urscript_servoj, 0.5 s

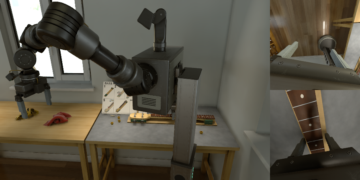R joints 28 82 -126 117 9 -34 73, 58 -483 852, 0 1 -100, -29 96 0, 65. L joints -17 133 18 111 -69 36 132, 417 476 1332, 0 0 -100, 0 -100 0, 110. Torso joints 925. Base. Camera -229 969 1692, 37 -85 -38, -92 -39 -2
servoj([0.4963, 1.4259, -2.1991, 2.0444, 0.1592, -0.5902, 1.2772]) # right
rq_move(105) # right
servoj([-0.3032, 2.3153, 0.3224, 1.9417, -1.2050, 0.6197, 2.2995]) # left
rq_move(0) # left
set_torso([0.925])
set_base([0.000, 0.000, 0.0000])

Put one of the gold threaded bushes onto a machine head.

servoj([0.5025, 1.5205, -2.1869, 2.1525, 0.1472, -0.6180, 1.1902]) # right
servoj([-0.3013, 2.3145, 0.3218, 1.9426, -1.2058, 0.6197, 2.2991]) # left
set_base([0.000, 0.000, 0.0001])
